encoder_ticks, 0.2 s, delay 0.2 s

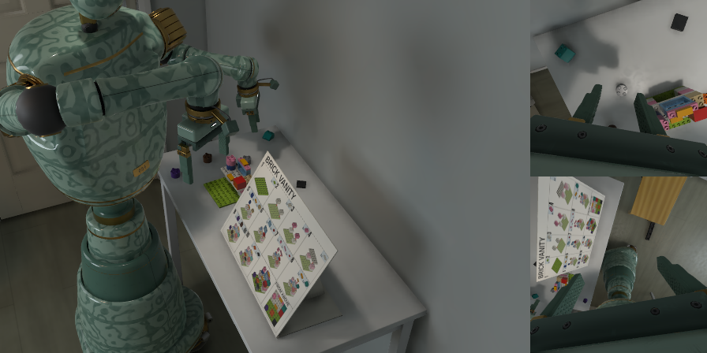R joints 126 24 -105 88 -96 109 -154, 465 -103 512, 0 0 -100, 0 -100 0, 110. L joints -46 29 42 125 75 -99 48, 166 506 153, 15 8 -99, 49 -87 0, 50. Torso joints 417. Base. Camera 1123 -869 1302, -43 64 -63, 83 56 2
3477,2317,849,3052,953,3287,291,110,1527,2377,2522,3467,2903,926,2591,50,417,0,0,2048

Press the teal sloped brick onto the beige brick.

3476,2316,849,3052,953,3286,292,110,1636,2300,2563,3295,2726,973,2831,50,418,0,0,2048
